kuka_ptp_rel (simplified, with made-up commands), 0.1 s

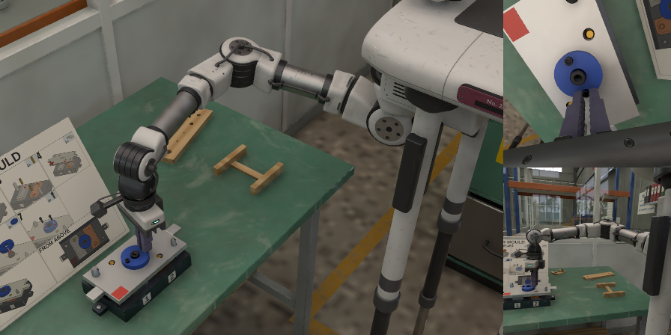R joints -15 101 -97 88 -80 83 24, 540 485 888, 1 2 -100, 98 -21 1, 8. Torso joints 604. Base. Camera -254 1119 1935, 48 -60 -64, -78 -62 0

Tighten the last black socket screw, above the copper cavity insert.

PTP_REL {A1 -0.17, A2 0.48, A3 -0.56, A4 -0.11, A5 0.69, A6 -0.50, A7 11.18}
GRIP(0.0)
